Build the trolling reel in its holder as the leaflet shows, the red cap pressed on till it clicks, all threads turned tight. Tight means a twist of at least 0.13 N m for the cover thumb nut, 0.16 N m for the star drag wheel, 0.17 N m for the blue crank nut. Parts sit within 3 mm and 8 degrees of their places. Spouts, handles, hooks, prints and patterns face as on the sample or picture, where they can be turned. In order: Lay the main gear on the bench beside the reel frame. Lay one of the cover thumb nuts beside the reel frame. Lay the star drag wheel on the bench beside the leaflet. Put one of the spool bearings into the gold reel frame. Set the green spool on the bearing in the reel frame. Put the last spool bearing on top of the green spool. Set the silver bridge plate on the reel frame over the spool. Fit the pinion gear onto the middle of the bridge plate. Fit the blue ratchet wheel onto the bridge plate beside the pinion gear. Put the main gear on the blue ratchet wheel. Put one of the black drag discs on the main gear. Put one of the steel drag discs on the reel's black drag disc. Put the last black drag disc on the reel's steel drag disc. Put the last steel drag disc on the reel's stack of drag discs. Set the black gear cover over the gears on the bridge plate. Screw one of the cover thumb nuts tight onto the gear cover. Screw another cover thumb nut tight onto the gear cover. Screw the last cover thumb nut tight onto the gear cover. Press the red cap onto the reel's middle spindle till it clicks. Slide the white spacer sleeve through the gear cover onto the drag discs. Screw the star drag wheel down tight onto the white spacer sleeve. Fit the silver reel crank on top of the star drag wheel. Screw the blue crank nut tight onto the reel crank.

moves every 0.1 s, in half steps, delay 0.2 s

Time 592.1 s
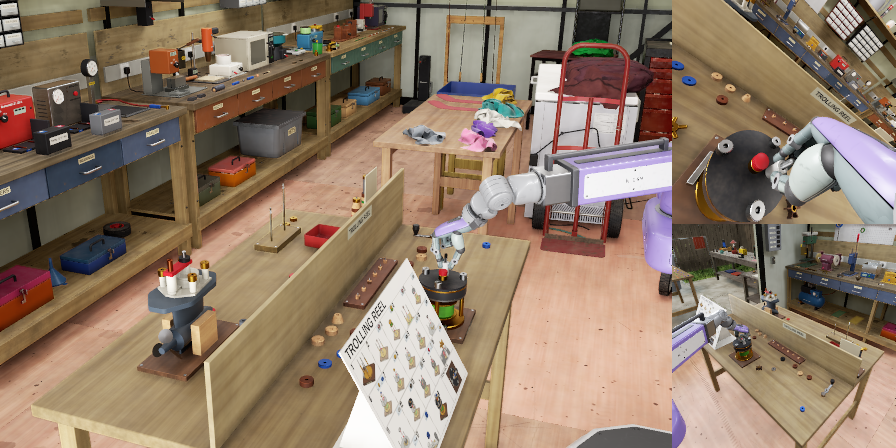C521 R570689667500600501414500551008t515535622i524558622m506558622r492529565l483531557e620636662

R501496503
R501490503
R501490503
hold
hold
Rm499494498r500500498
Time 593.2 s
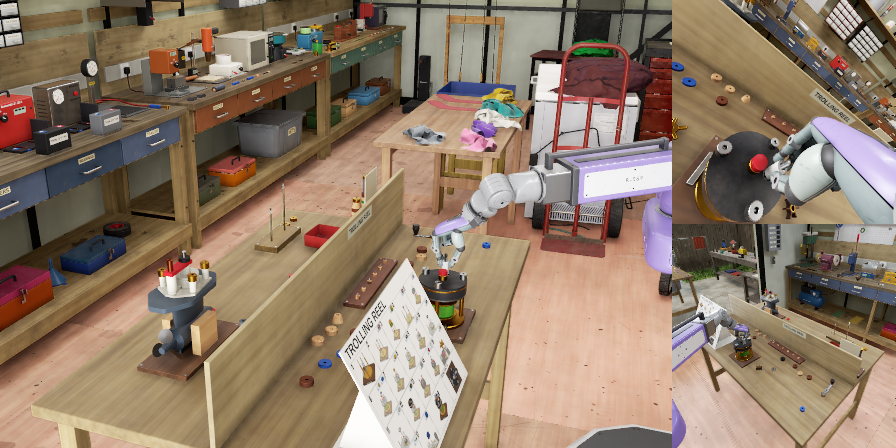C521 R570688668501600500414500551008t515535622i524558622m505558622r492529564l483531557e620636662

Rt501515494i499492498m500497499
hold
hold
R498498503
R500490504i499495499
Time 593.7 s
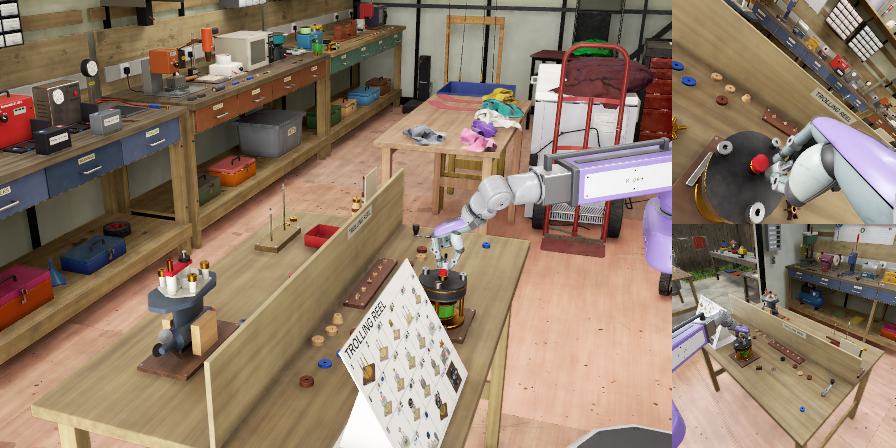C521 R569689668500600500414500551008t515534622i524557622m505557622r492529564l483531557e619637662

R500490504
hold
Rt502514495m500498499
Ri498496499
hold
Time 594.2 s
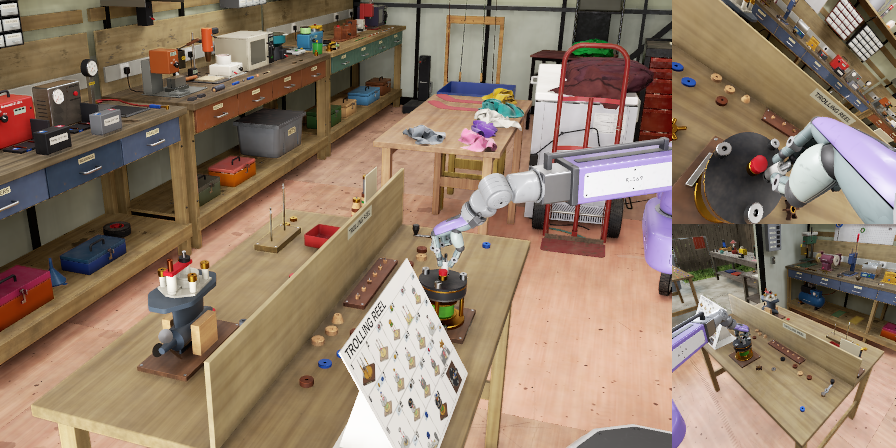C521 R569688668501600500414500551008t514533622i524556622m505557622r492529564l483531557e619636662

R500500500
R501508498t502515495i499494499
R502512497t502516494m500497498
Rt503518494i499492497m500494498
hold
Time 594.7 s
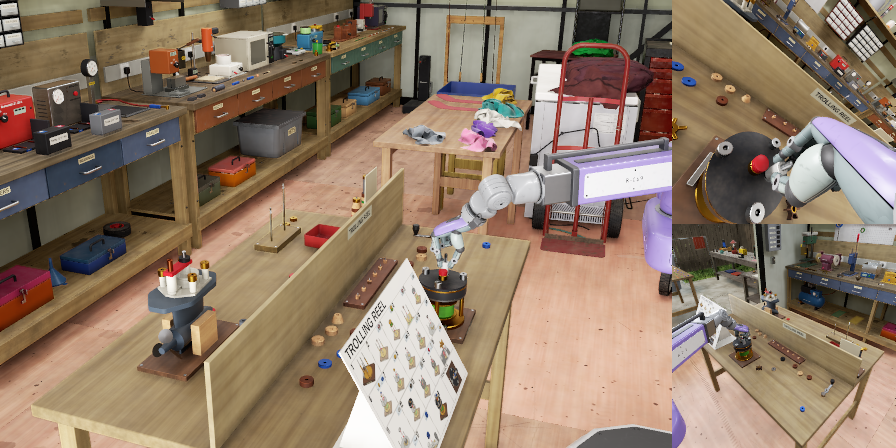C521 R569689667501600501414500551008t514534622i524557622m505558622r492529564l483531557e619636662

Rt503517494
hold
hold
R500496500
R500490500
R500490500
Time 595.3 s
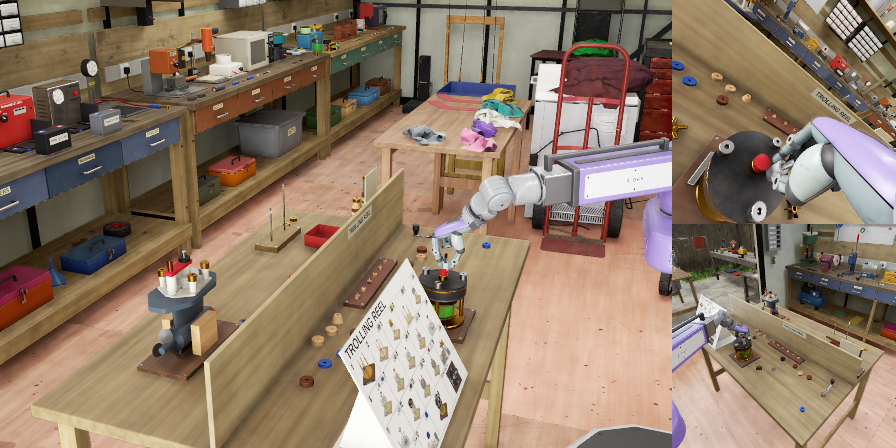C521 R569689667500600501414500551007t514535622i524557621m505558623r492529564l483531557e619637661

hold
hold
hold
R501504506
R502512508
Rt504516494i498491497m501493497
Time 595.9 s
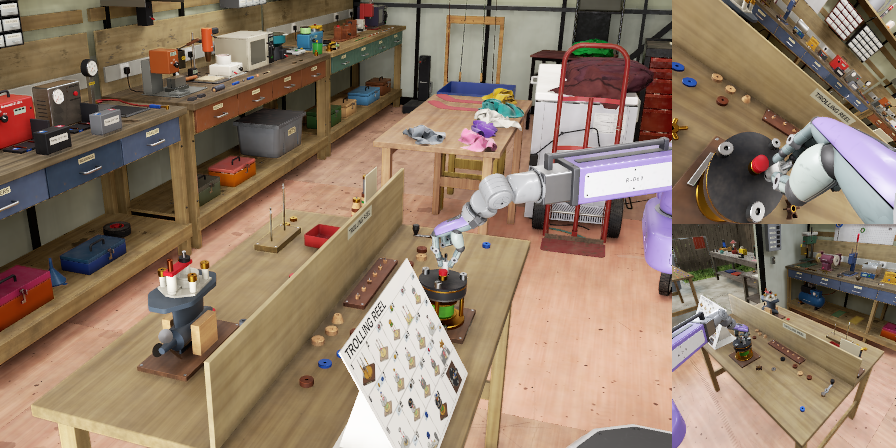C521 R569688667501600501414500551007t514535622i524557621m505558623r492529564l483531557e619636661

R501504506
hold
hold
R500496504
R500490504
R500490504
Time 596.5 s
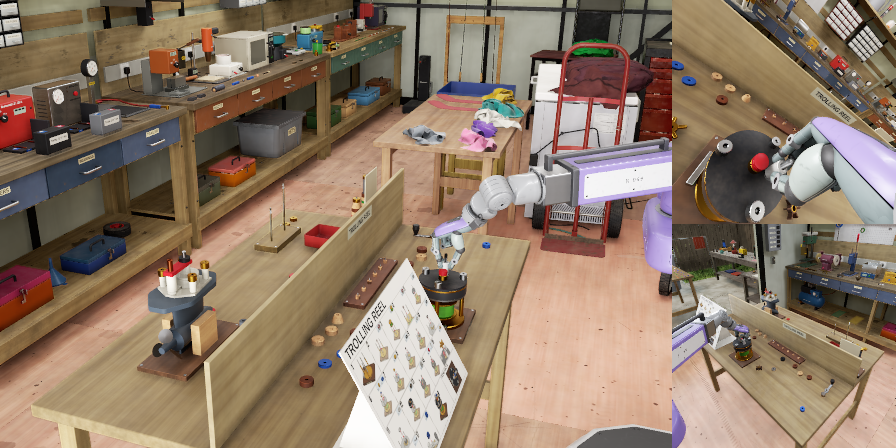C521 R570689668500600500414500551007t515535622i525557621m506557623r492529564l483531557e620637662

hold
hold
hold
R497504501
R497510498
R497510498
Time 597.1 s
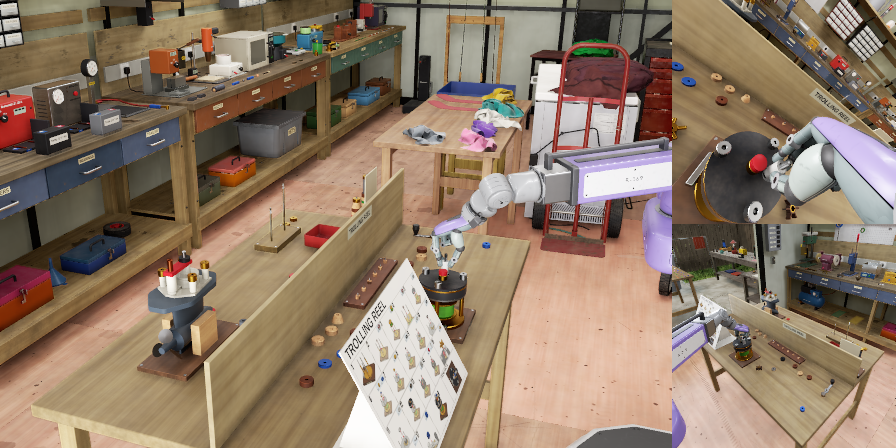C521 R569688668501600500414500551008t516534622i525557622m506557623r492529564l483531557e620636662

hold
hold
R497496501
R497490501
R497490501
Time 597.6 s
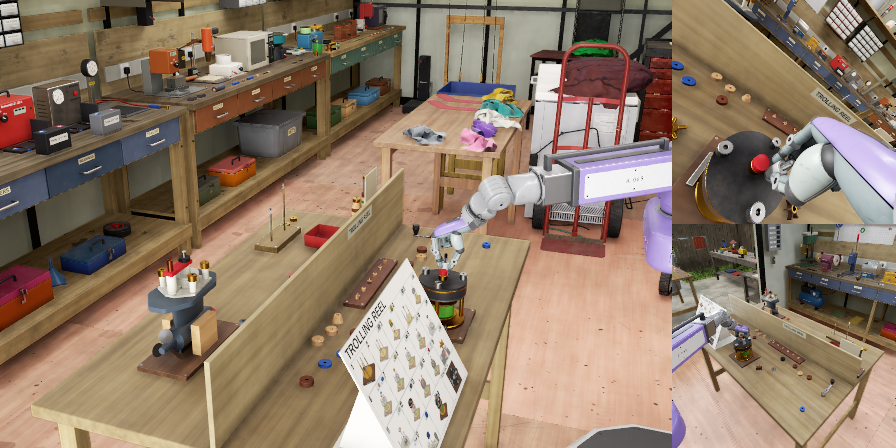C521 R569689667501600501414500551007t515534622i525556621m506557623r492529564l483531557e619637662

Rt505518493i497492498
hold
hold
Rt505516494
R500500500t504514495i499494498m499495498
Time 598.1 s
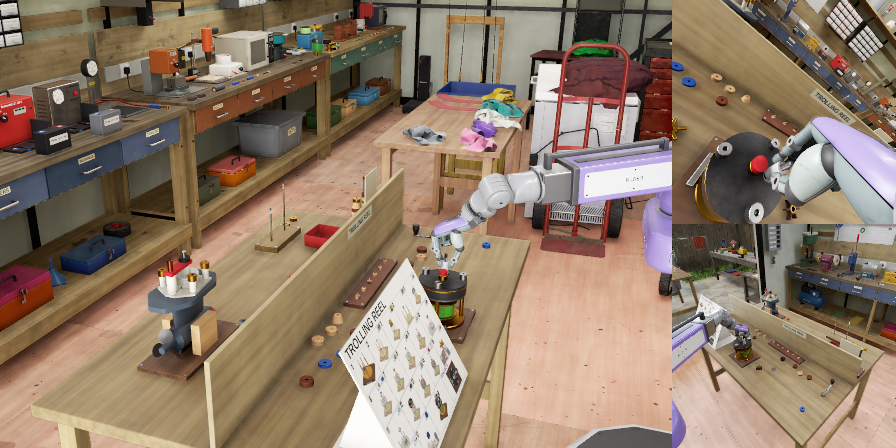C521 R569688667501600501414500551008t514534622i524556622m506557623r492529564l483531557e619636661

R504508500i499495498m499496498
R506512499t504513496
R504508500t504512496m500497498
Rt504512496
Rt504513496i498493498m500496499
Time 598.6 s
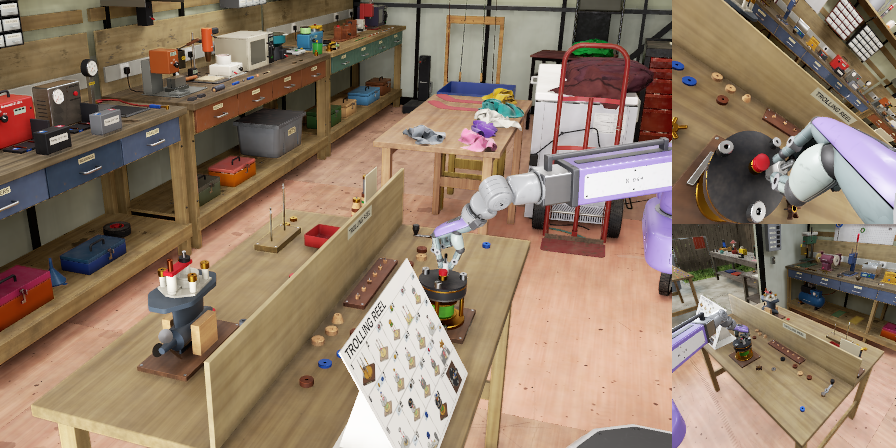C521 R569689667500600501414500551008t515534622i524557622m505557622r492529564l483531557e620637661

Rt504514496
Rt504515495i498492498m500495498
R503500502498500499500
R505498503t503514495i499493498
R506498501497500493500t503513495
R507498500496500491500
Rt503511496
R506498501498500496500t502510497
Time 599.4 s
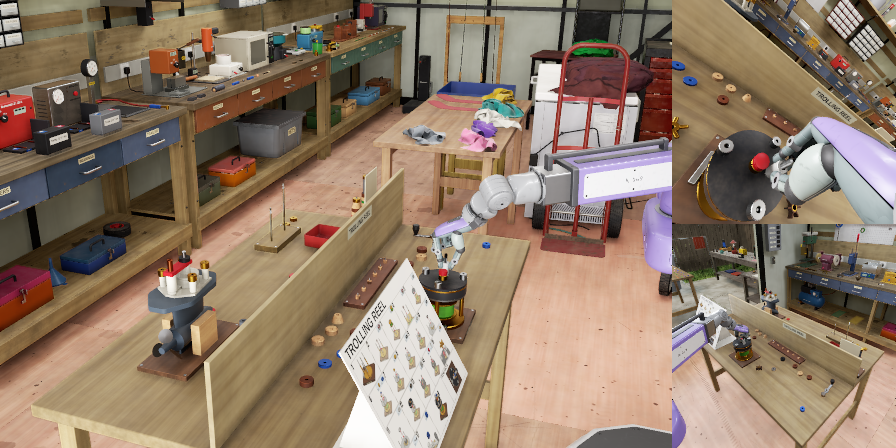C521 R570689667502600500414502551008t515535622i524558622m505558623r492529564l483531557e620636662

Ri498492498
hold
hold
R507502500t502509497m500495498
R507504500
R506506501t501508497i498493498
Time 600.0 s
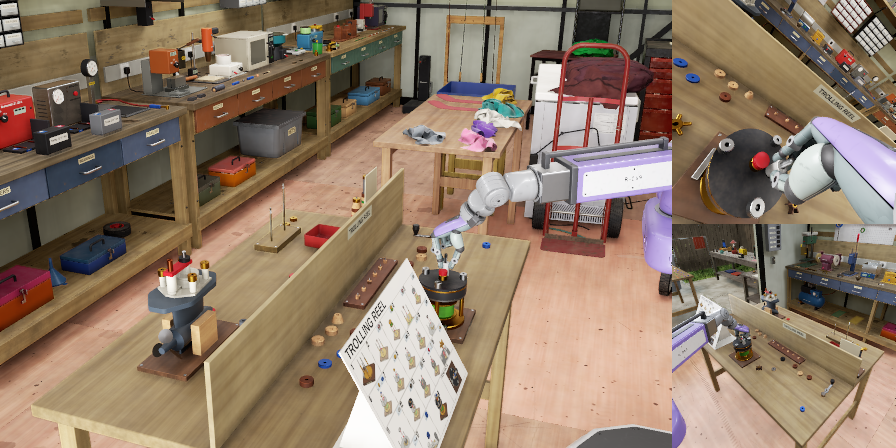C521 R570689667505600498414505551008t516536622i525559622m505558623r492529564l483531557e618635662

R506508501
hold
hold
Rt501509497i498492498
Ri498491498
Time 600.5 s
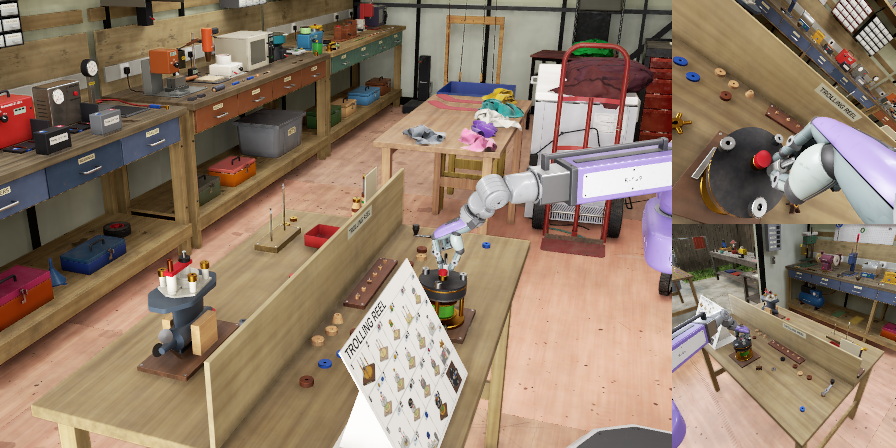C521 R570690667505600498414505551008t516536622i525559622m505559623r492529564l483531557e618636663

hold
R504500500502500501500
R504502500502500504500
R502502501501500506500
R501502503501500506500
R501502503501500506500t501508497
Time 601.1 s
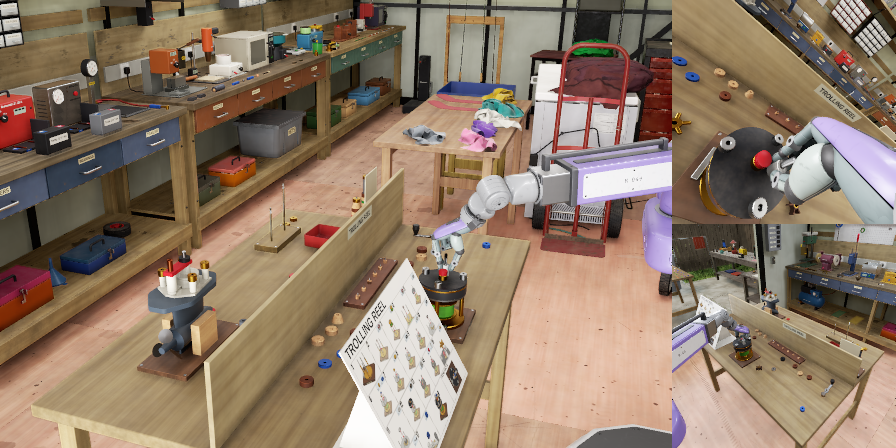C521 R570690667504600499414504551008t516536622i525559622m505558623r492529564l483531557e619637662

Ri498493498m501497499
Ri498494498
hold
hold
Rt501505498i499497499m500498499r500500499
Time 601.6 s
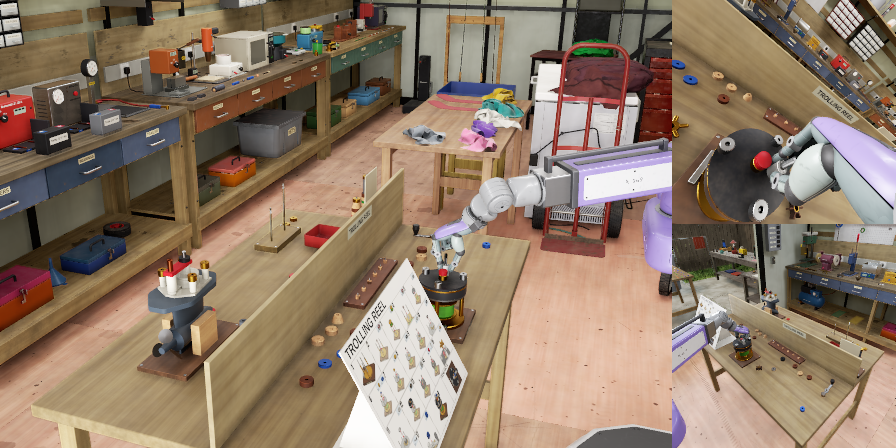C521 R570691667500600500414500551008t515534622i524557622m506558623r492529564l483531557e620638662

Rt500501500i501500500m499500500r500500501l501500500
Rt500499500i500501500m500501500r499500500l500500499
Rr500500499l499500500
Rt500499500i499501500m500502500r500500499l500500501
Rt500499500i500501500m500502500l500500501
Rt500495500i500505501m500506500r500500501
Rt500492500i500511501m500509500r500501506l500500506
Ri499512501m500508500l500500509
Rt500497500i499508500l500501510
Ri499501499r499500503l500501505
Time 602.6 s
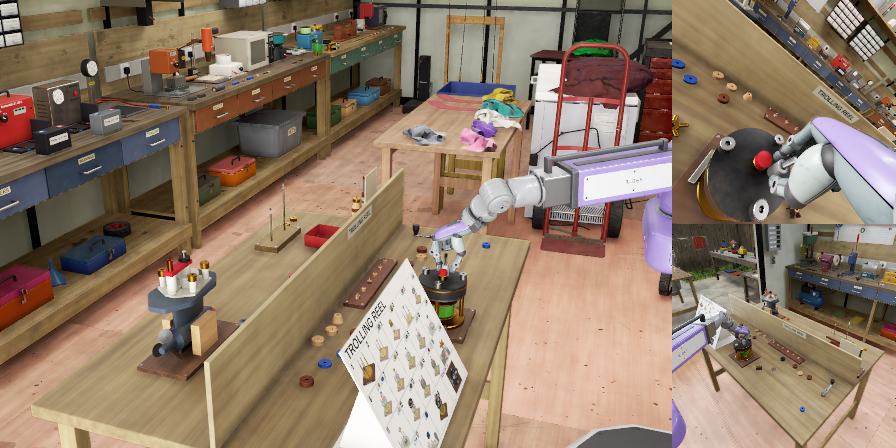C521 R570691667500600500414501551017t515530622i525562623m506563623r492529565l483531557e620638662

Rr499501503l500501504
Rr499501503
Rr500501503
Rr500501503l500501502
Rr500501503l500501502
hold
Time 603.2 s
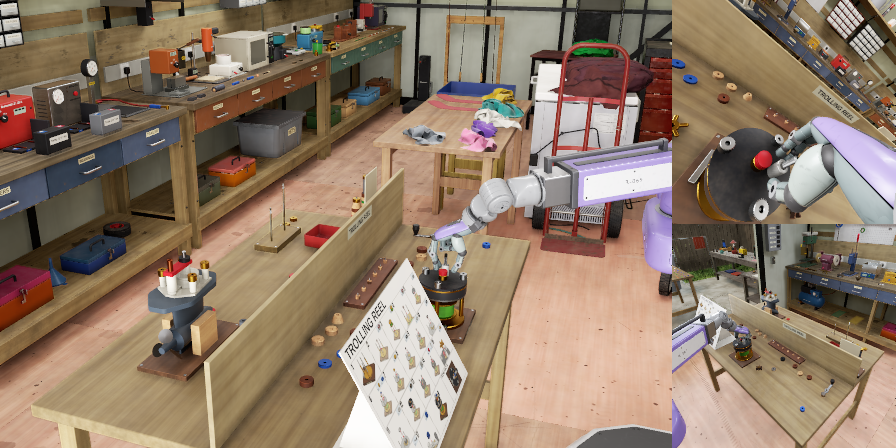C521 R570691667500600500414501551029t515525622i523570623m506569623r492531576l482532568e620638662

hold
R502476501l501500502
R502452501
R499430502l500500501
R487428502
R460448497
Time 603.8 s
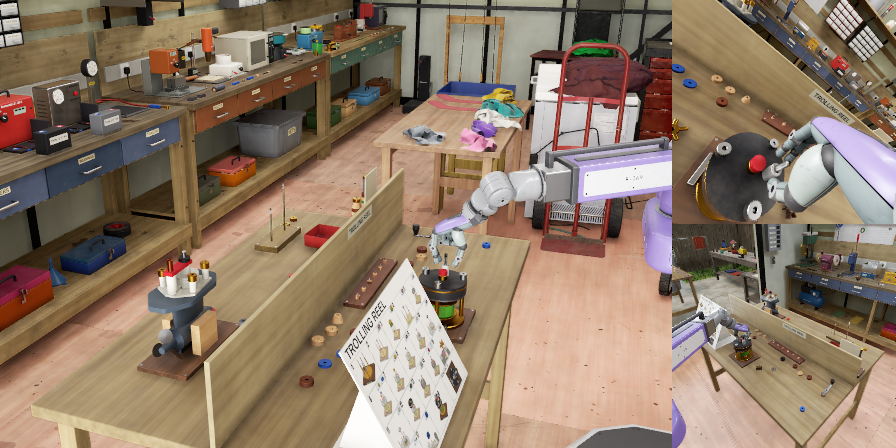C521 R570685667500600500414500550029t515525622i523570623m506569623r492532578l482533570e620635662

R433478491
R430500492
R443506498
R469504500
hold
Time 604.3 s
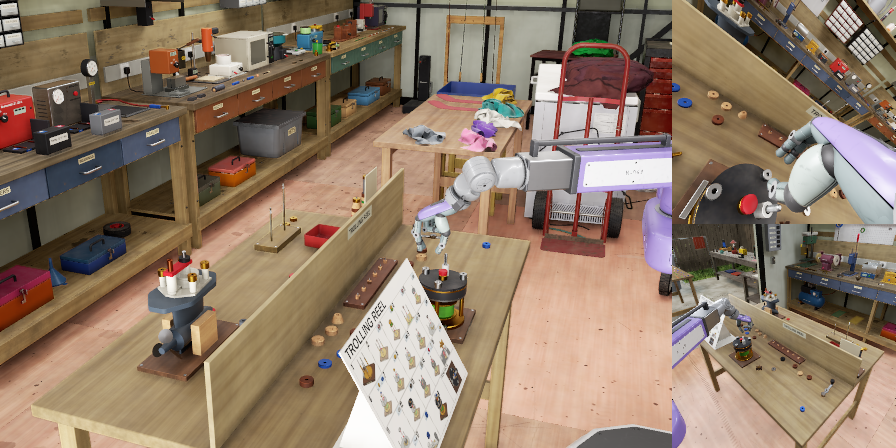C521 R559677666501600500414501551029t515525622i523570623m506569623r492532578l482533570e609627660

hold
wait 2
Rt500499500i500502501
Rt500492502i499510501m500493497
Rt500479502i497522499m499481488
Rt500470500i495528496m499473477
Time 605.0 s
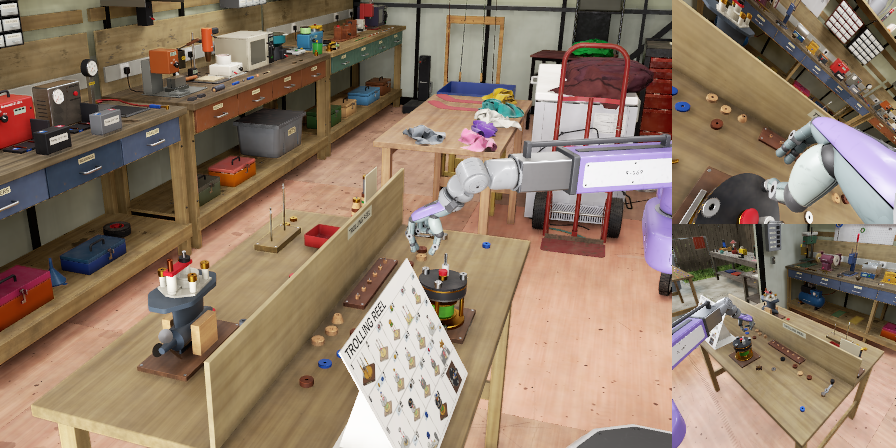C521 R555678666501600500414501551029t515525622i523570623m506569623r492532578l482533570e605628660

Ri495524495m500478473
Rt500482497i495514496m501488478
Rm501493485
hold
hold
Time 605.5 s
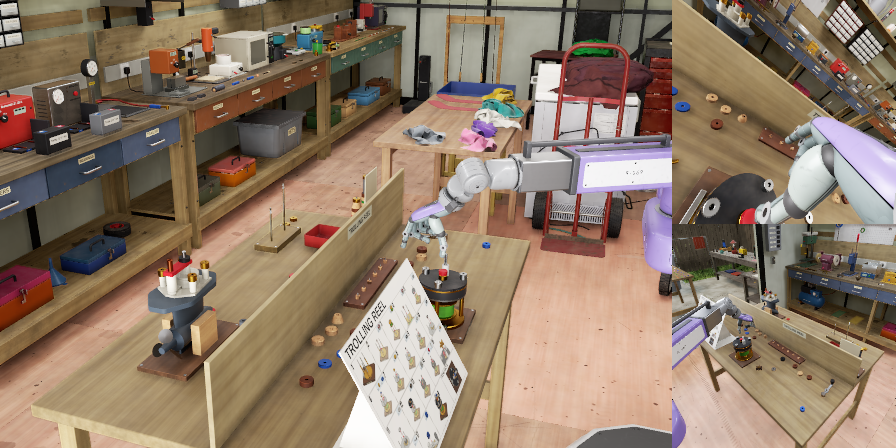C521 R555678666500600500414501551061t515495623i518602619m505540595r492532578l482533570e605628660

R494496494500488500500t500505500i499497501
R488496485500474500500t500508500i499494502
R482500480500464500500t500511500i499491502
R483504478500462500500t500510499i500491502
R481510477499460502500t500511494i500491499
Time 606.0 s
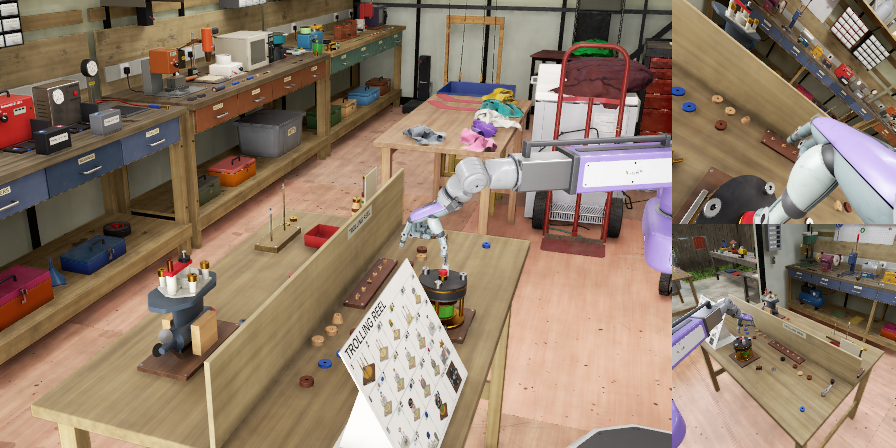C521 R553678664501600500410501544059t515494622i515601619m506536587r492532578l482533570e605627661

R482512475499460502500t500511488i500491494
R481514477499462502500t500509488i500490489
R483514478500462500500t501509490i501490486
R482516475500462500500t502509493i502490489
R482516472499462502500t501506497i502491494
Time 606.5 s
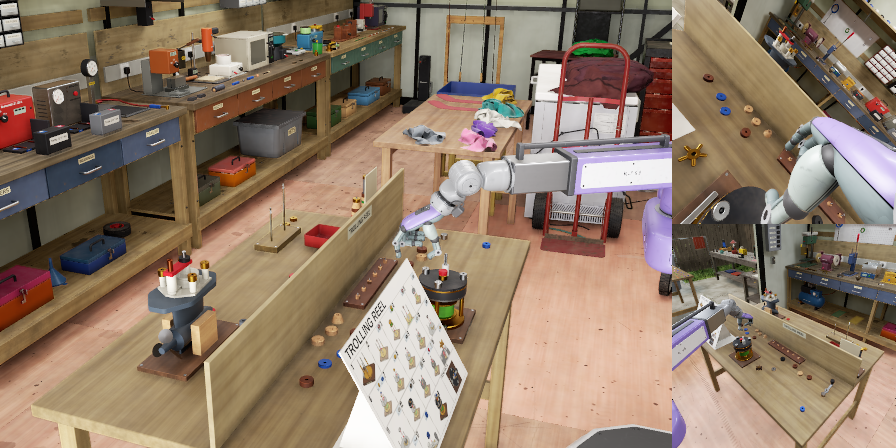C521 R548681658500600501401500512034t515512612i515585616m506536587r492532578l482533570e601630663

R480518471497462501500t501505498i501497498
R481520470498460499500t500503499i500497500
R481524465500460500500t500503499i500497499m500500499r500499499l501500500
R483530459499462502500t500500499i500499500
R487542457499462502500t500501499i500498499
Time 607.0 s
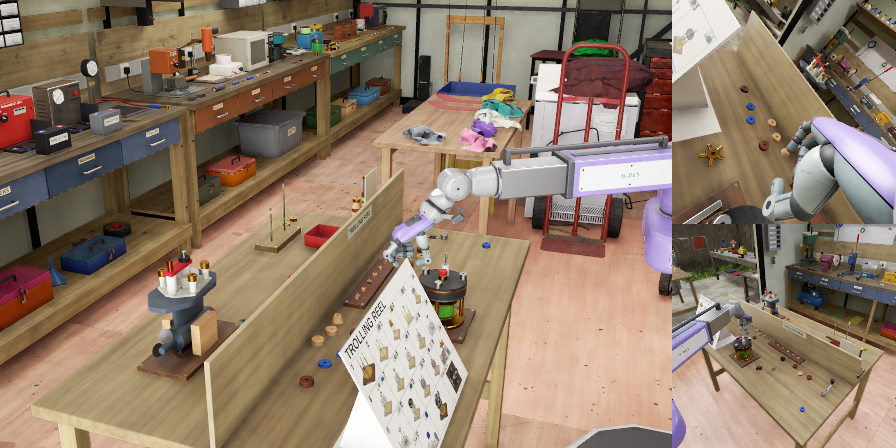C521 R543686651501600501402501479020t517521605i517575605m506536587r492532578l482533570e594634664

R492552460498462499500i500500501l500500501
R497556463498462499500i500500501
R498558466498462499500i500501500m500500501
R498558466499460502500i500500499
R499560467499460502500
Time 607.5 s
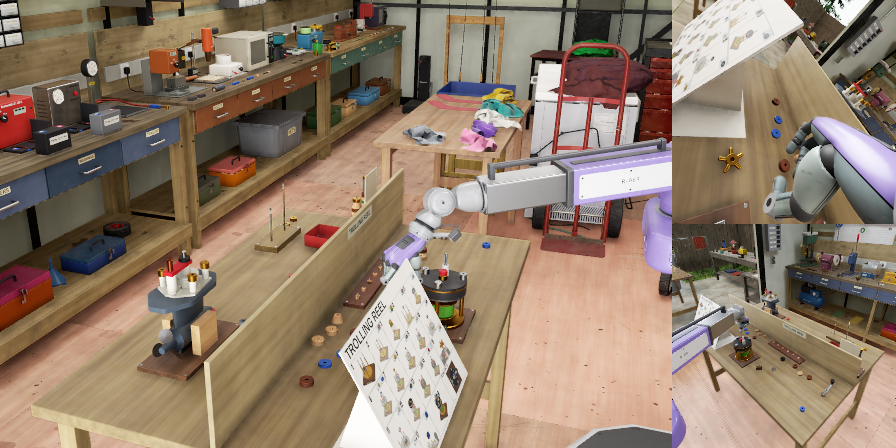C521 R540697641501600501415501448017t517523604i517573606m506536586r492531578l482532570e586643662

R499560467500460500500
R500560469500462500500
R501552472500468500500
R502542478498474499500
R501522487498484499500
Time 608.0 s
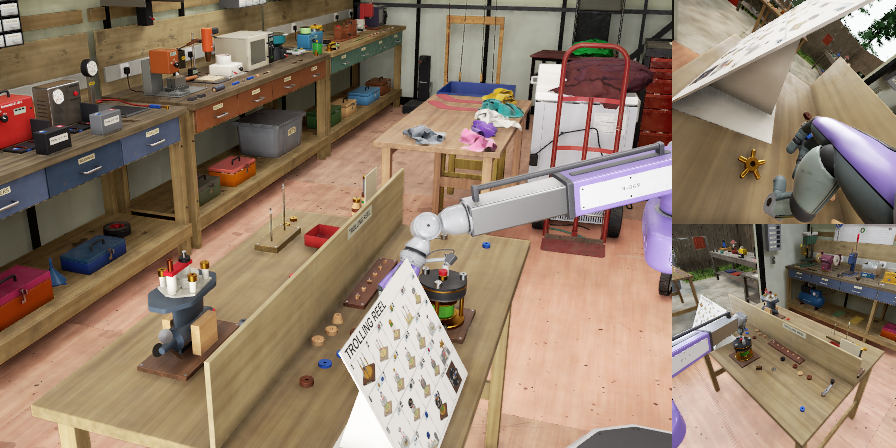C521 R539712632500600501437501423017t517523604i517573605m506536587r492531578l482532570e578657660

hold
hold
hold
hold
R504514500499502502500
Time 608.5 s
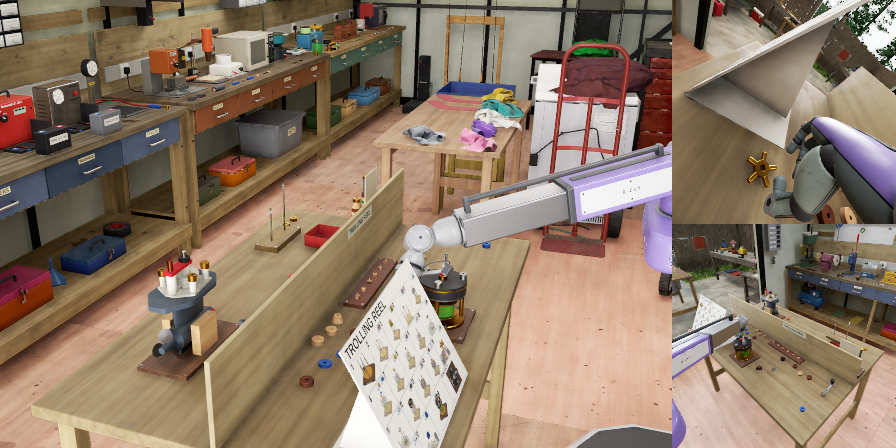C521 R539718629500600500447501415017t517523604i517573605m506536587r492531578l482532570e575662659

R507530500
R508540498
R507538497500502500500
R506534499
R504528500
R503514502
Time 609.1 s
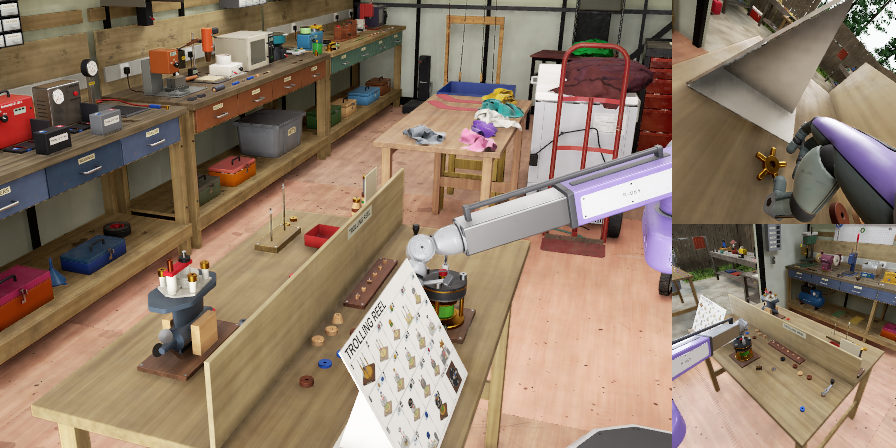C521 R540725629500600500446500416017t517523604i517573605m506536587r492531578l482532570e576668658

hold
Ri500500501
R502500501t500503500i500497501
Rt501507500i501494501
Rt501510500i501491500
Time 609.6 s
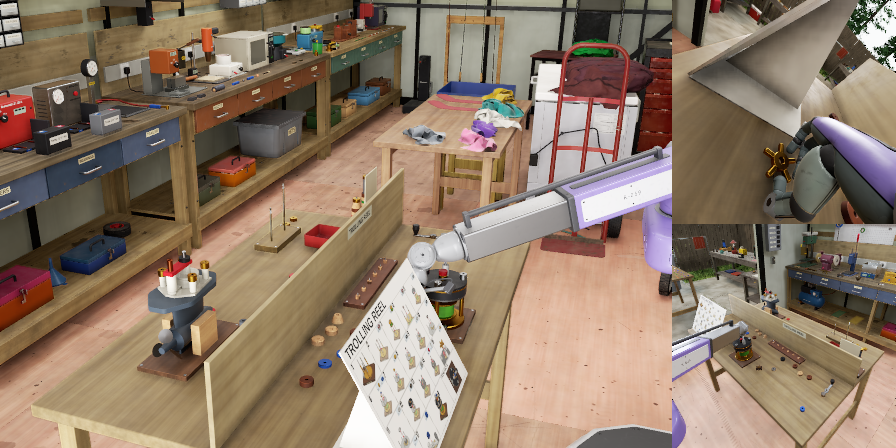C521 R540729628500600500446500416017t517523604i517573605m506536587r492531578l482532570e576672658

Rt501507500i501494500
Rt500500499i500498499m500500498r500500499l501500499
Rt500501498i500497498m500498496r500499496l501499496
Rt500502498i501496498m500498496l502499496
Rt500504498i501494498m500498496r500499496l502499496
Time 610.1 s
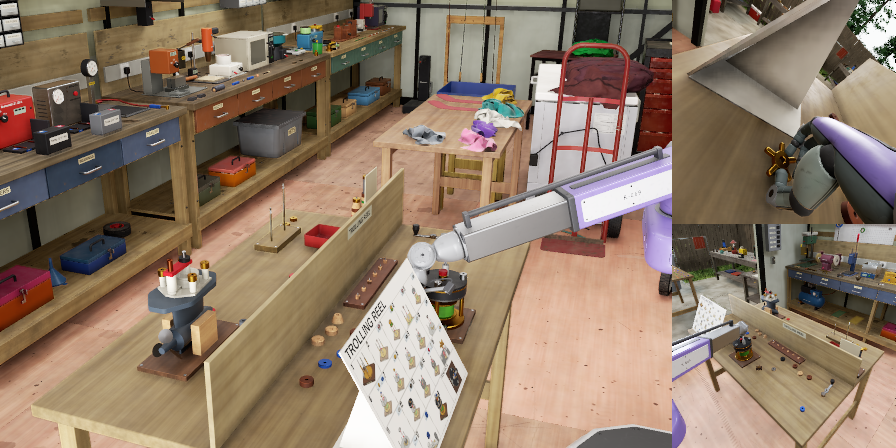C521 R540729628500600500446500416005t518531604i518567605m506536587r492531578l482532570e576672658

Rt501505499m500498496r500499496l502500496
Rt500506499i500495499m500498496r500499496l501499496
Rt500506498m501499496r500499496l501499496
Ri501494499m501499496r500499496l501499496
Rt501506498i501494498m500499496r500499496
